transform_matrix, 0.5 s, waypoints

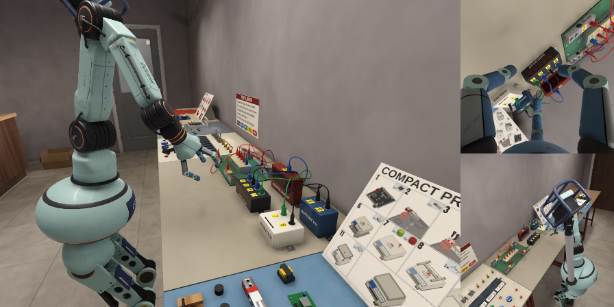R 358 -179 179, 55 23 -80, 72 36 59, 77, tips 0 -46 146, 40 23 147, -40 23 146. Base. Camera 236 -956 499, 25 91 -33, 96 -27 -1
matrix: -0.427 0.718 0.550 0.358 0.903 0.364 0.226 -0.179 -0.038 0.593 -0.804 0.179; gripper: 0.077; thumb: 0.000 -0.046 0.146; index: 0.040 0.023 0.147; middle: -0.040 0.023 0.146
base: 0.000 0.000 0.000

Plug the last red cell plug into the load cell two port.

done
